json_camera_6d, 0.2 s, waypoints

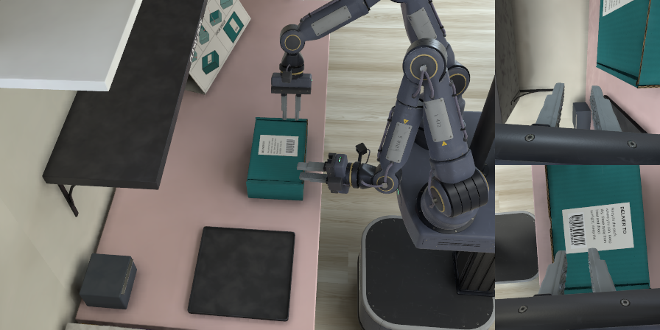R 125 -144 1695, 2 89 45, -99 -5 13, 25. L 150 17 1578, -93 -6 36, 23 66 71, 30. Base. Camera 1412, -7 -62 -78
{"right": {"position": [0.125, -0.144, 1.695], "rotation": [-0.135, 0.452, -0.882, -0.991, -0.047, 0.127], "gripper": 0.025}, "left": {"position": [0.150, 0.017, 1.578], "rotation": [0.282, -0.745, 0.604, 0.228, 0.664, 0.713], "gripper": 0.030}, "base": [0.000, 0.000, 0.000]}

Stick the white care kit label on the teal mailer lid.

{"right": {"position": [0.127, -0.201, 1.709], "rotation": [-0.134, 0.453, -0.881, -0.991, -0.043, 0.129], "gripper": 0.031}, "left": {"position": [0.149, 0.017, 1.578], "rotation": [0.282, -0.746, 0.604, 0.228, 0.663, 0.713], "gripper": 0.030}, "base": [0.000, 0.000, 0.000]}
